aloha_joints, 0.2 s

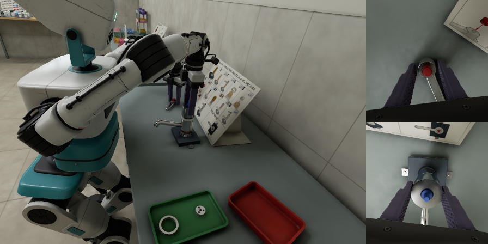R joints 129 -2 -108 72 133 -87 56, 428 61 147, -1 0 -100, 19 -98 0, 56. L joints 128 75 -122 119 94 -92 93, 384 379 21, 5 12 -99, 78 -63 -3, 44. Torso joints 217. Base. Camera 329 -649 530, 10 84 -53, 99 -6 9
[2.232, 1.302, -2.122, 2.083, 1.638, -1.610, 1.619, 0.34, 2.243, -0.041, -1.884, 1.249, 2.319, -1.514, 0.971, 0.43, 0.217, 0.000, 0.000, 0.000]

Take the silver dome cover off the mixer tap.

[2.235, 1.302, -2.118, 2.083, 1.641, -1.615, 1.618, 0.34, 2.244, -0.041, -1.882, 1.248, 2.319, -1.517, 0.971, 0.36, 0.217, 0.000, 0.000, 0.000]
